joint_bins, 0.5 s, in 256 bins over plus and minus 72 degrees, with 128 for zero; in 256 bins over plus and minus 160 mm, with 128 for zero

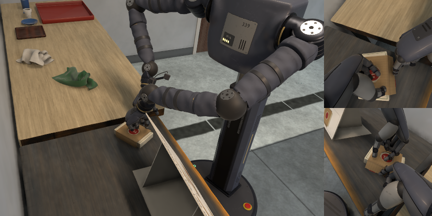R joints 38 74 -103 120 -19 -25 110, 299 -230 804, -11 33 -94, 98 21 -4, 63, tips 15 -8 124, 15 97 126, 6 44 74, -10 40 66, -22 39 60. L joints 62 -6 -102 71 65 -51 35, 385 -190 828, -35 11 -93, -55 78 30, 16, tips 15 -24 124, 16 -66 125, 6 -44 74, -10 -41 66, -21 -39 59. Torso joints 788. Camera 1034 526 1639, -59 -55 -59, -72 69 7

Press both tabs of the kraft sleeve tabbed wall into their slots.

128 128 128 128 129 128 127 173 128 128 128 128 125 129 128 128 128 128 128 128 128 128 128 128 128 128 128 128 128 128 64 128 128 128 127 125 128 128 128 128 128 128 128 128 128 128 128
